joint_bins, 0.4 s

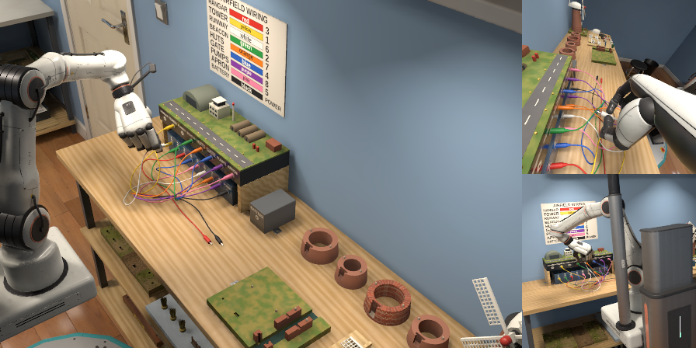R joints -35 14 98 -70 113 123, 536 170 156, 31 -15 -94, -39 -92 1, 0, tips 25 52 154, 27 78 157, 9 64 89, -14 61 80, -31 60 72. Torso joints 408. Base. Camera -134 -1266 1181, 48 65 -59, 80 -60 0

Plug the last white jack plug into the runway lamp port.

113 139 121 130 93 120 1 128 128 128 128 128 128 128 128 128 128 128 128 128 128 128 128 128 128 128
